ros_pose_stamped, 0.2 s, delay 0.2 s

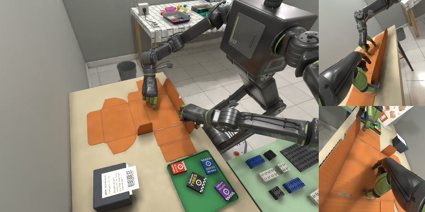R 509 -31 796, 1 0 -100, 26 97 0, 48, tips 16 3 124, 15 89 124, 6 44 74, -10 40 66, -21 39 59. L 409 157 832, 14 -27 -95, -46 84 -31, 42, tips 15 -8 117, 15 -86 118, 6 -44 74, -10 -40 66, -22 -39 60. Base. Camera 683 554 1415, -23 -65 -73, -94 33 1
right_pose: {position: {x: 0.5089, y: -0.0306, z: 0.7960}, orientation: {x: 0.129, y: 0.992, z: 0.001, w: 0.006}}
right_gripper: {position: 0.0481}
right_thumb: {thumb_x: 0.0156, thumb_y: 0.0033, thumb_z: 0.1236}
right_index: {index_x: 0.0145, index_y: 0.0890, index_z: 0.1245}
right_middle: {middle_x: 0.0060, middle_y: 0.0438, middle_z: 0.0740}
right_ring: {ring_x: -0.0097, ring_y: 0.0402, ring_z: 0.0660}
right_little: {little_x: -0.0211, little_y: 0.0394, little_z: 0.0592}
left_pose: {position: {x: 0.4091, y: 0.1570, z: 0.8319}, orientation: {x: -0.244, y: 0.957, z: -0.151, w: 0.036}}
left_gripper: {position: 0.0418}
left_thumb: {thumb_x: 0.0150, thumb_y: -0.0078, thumb_z: 0.1171}
left_index: {index_x: 0.0151, index_y: -0.0856, index_z: 0.1183}
left_middle: {middle_x: 0.0061, middle_y: -0.0437, middle_z: 0.0740}
left_ring: {ring_x: -0.0097, ring_y: -0.0403, ring_z: 0.0661}
left_little: {little_x: -0.0215, little_y: -0.0386, little_z: 0.0596}
base: {forward: 0.0000, left: 0.0000, turn_left: 0.000}

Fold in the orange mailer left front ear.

right_pose: {position: {x: 0.5057, y: -0.0319, z: 0.7788}, orientation: {x: 0.127, y: 0.992, z: 0.002, w: 0.002}}
right_gripper: {position: 0.0332}
right_thumb: {thumb_x: 0.0151, thumb_y: 0.0154, thumb_z: 0.1236}
right_index: {index_x: 0.0161, index_y: 0.0818, index_z: 0.1243}
right_middle: {middle_x: 0.0061, middle_y: 0.0438, middle_z: 0.0739}
right_ring: {ring_x: -0.0098, ring_y: 0.0403, ring_z: 0.0665}
right_little: {little_x: -0.0209, little_y: 0.0393, little_z: 0.0591}
left_pose: {position: {x: 0.4542, y: 0.1446, z: 0.8434}, orientation: {x: -0.177, y: 0.972, z: -0.152, w: 0.028}}
left_gripper: {position: 0.0414}
left_thumb: {thumb_x: 0.0148, thumb_y: -0.0076, thumb_z: 0.1173}
left_middle: {middle_x: 0.0061, middle_y: -0.0437, middle_z: 0.0739}
left_ring: {ring_x: -0.0097, ring_y: -0.0406, ring_z: 0.0663}
left_little: {little_x: -0.0213, little_y: -0.0385, little_z: 0.0596}
base: {forward: 0.0000, left: -0.0001, turn_left: 0.000}
